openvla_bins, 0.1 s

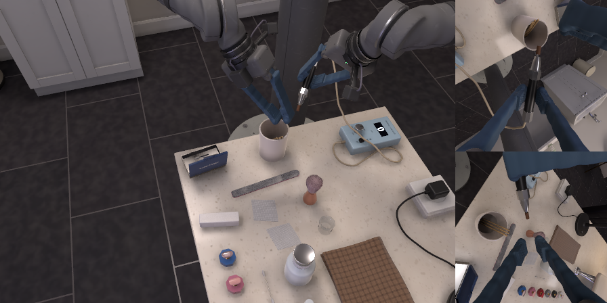R 116 -77 876, 54 68 49, 68 -1 -74, 16. L 187 -168 932, -41 17 90, -84 -44 -30, 17. Camera 1611, -2 -60 -80

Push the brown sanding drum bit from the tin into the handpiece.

115 120 127 129 129 129 49 131 137 127 123 129 116 0
